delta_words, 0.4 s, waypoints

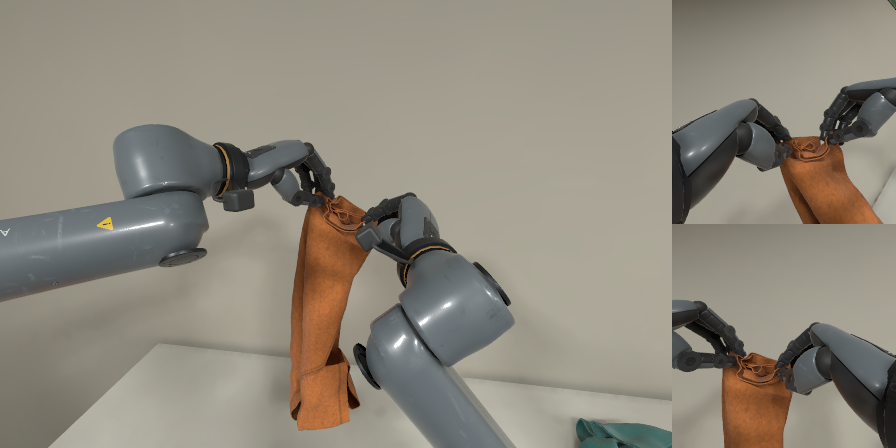R 49 146 463, -53 34 78, 56 -55 62, 0, tips 16 47 120, 24 54 124, 6 57 124, -13 52 121. L -25 107 478, 48 71 52, -46 71 -54, 0, tips 17 -44 121, 24 -58 125, 6 -57 124, -13 -50 121. Base. Head -2 17. Camera 1499, 0 29 96, 100 0 0

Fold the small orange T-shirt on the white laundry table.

R right 4 up 21 near 1 tipnear 10 tipright 8t505522488i499484492m500490496r500500500 L right 1 down 11 near 1 cw 4t505474486i498522490m500509496r500500500 B500500500
